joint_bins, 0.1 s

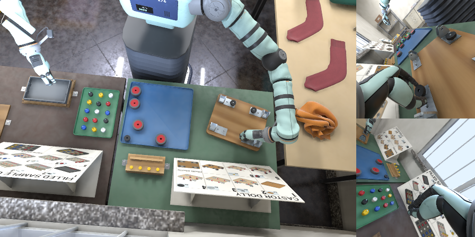R joints 47 104 -43 124 105 -35 13, 470 -298 219, 14 10 -98, 81 57 17, 0, tips 12 34 104, 18 42 105, 4 41 105. L joints 30 67 -15 59 140 -107 -63, 453 499 39, 0 0 -100, -16 99 0, 18, tips 12 -18 105, 12 -60 105, 5 -36 60. Torso joints 208. Base. Camera 794 206 1065, -33 -2 -94, -22 97 6

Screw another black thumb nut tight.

128 128 128 128 128 128 128 0 128 128 128 128 128 128 128 128 128 109 133 138 148 115 164 147 56 128 128 128 128 128 128 128 128 128 128 128 128 128
